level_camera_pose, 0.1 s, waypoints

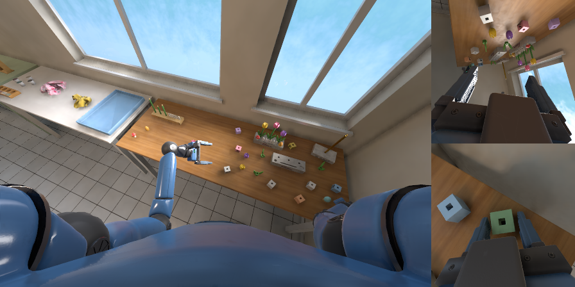R 767 927 169, 61 75 23, 36 0 -93, 54. L -36 698 400, 79 57 22, 0 -36 93, 94. Base. Head 0 56. Camera 1730, 0 83 56, 100 0 0
R692732292561575523536500407054 L491675350579557522500464593094 B500500500 E500500

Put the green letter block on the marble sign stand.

E499500
